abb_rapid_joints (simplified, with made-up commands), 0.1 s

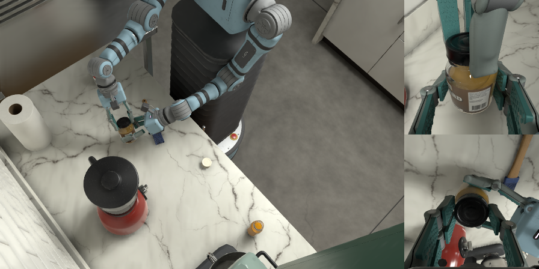R joints 64 -18 26 17 -81 125, 543 51 122, 5 44 -90, -94 33 11, 49. L joints 13 -7 86 27 -48 115, 548 75 68, 76 -42 -50, -63 -68 -38, 58. Torso joints 490. Camera 817 621 1363, -34 -25 -91, -75 66 9
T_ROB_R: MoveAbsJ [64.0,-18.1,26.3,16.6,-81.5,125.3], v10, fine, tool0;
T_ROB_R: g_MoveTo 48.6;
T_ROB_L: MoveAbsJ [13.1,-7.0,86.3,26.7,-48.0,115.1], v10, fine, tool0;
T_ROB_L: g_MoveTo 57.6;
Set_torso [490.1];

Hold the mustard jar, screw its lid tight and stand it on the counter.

T_ROB_R: MoveAbsJ [63.3,-18.2,27.6,16.3,-82.1,125.2], v60, fine, tool0;
T_ROB_R: g_MoveTo 38.9;
T_ROB_L: MoveAbsJ [13.1,-6.8,86.4,27.2,-48.4,114.9], v20, fine, tool0;
T_ROB_L: g_MoveTo 48.2;
